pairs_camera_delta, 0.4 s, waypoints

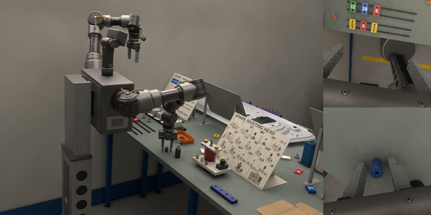R 30 251 2234, -7 95 32, 100 6 6, 38. L -193 -328 2508, -7 95 32, 47 31 -82, 110. Base. Camera 961, 7 -95 -32

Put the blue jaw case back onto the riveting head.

R: position x=-1 y=+0 z=+0 rotation rx=-0.1 ry=+0.8 rz=+0.2 grip=-36 | L: position x=+0 y=+0 z=+0 | base forward=+0 left=+0 turn_left=+0.0
